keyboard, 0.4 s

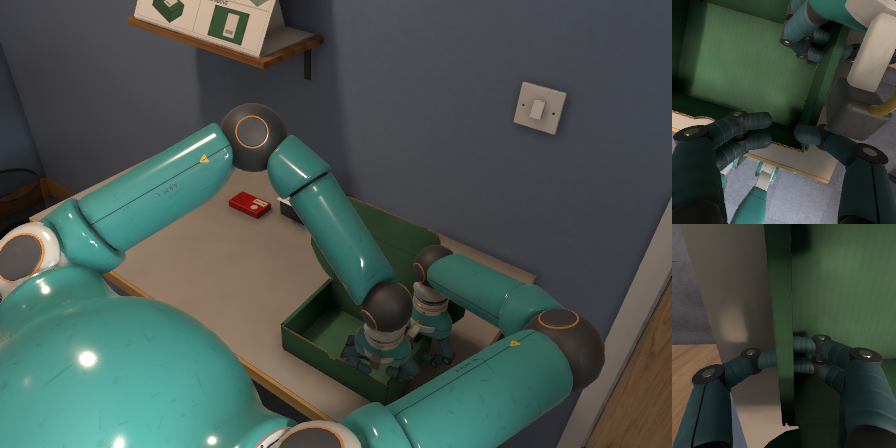R 178 852 700, 1 100 1, -82 0 58, 4, tips 0 -9 128, 12 12 130, -12 12 130. L 93 798 630, 4 96 29, 93 7 -37, 22, tips 0 19 128, 12 -20 131, -12 -20 130. Base. Camera 871, 1 61 79, 100 -2 0

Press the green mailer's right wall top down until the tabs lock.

R> f5 x4 thumb 0 -4 3 index 0 3 2 middle 0 3 2 L> z13 thumb 0 1 1 middle 0 0 1
